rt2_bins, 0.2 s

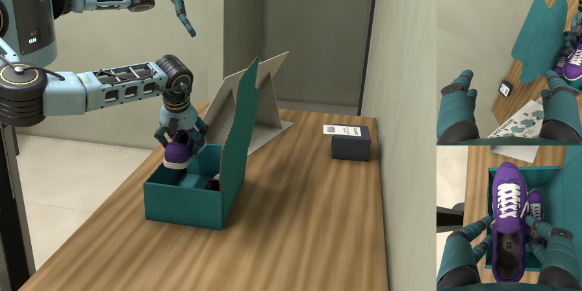R 511 -113 170, 0 46 -89, 99 -12 -6, 49, tips 19 -33 130, 19 33 131, -19 33 131, -19 -34 131. L 546 86 457, 77 -33 -55, -64 -31 -71, 112, tips 19 66 131, 19 -66 131, -19 -66 131, -19 66 131. Base. Camera 709 -1193 636, -9 91 -40, 99 11 1

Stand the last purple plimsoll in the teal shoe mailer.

0 129 128 127 128 128 127 176 128 128 128 128 128 128 128 128 128 128 128 128 128 128 128 128 128 128 0 128 128 128 128 128 128 128 128 128 128 128 128 128 128 128
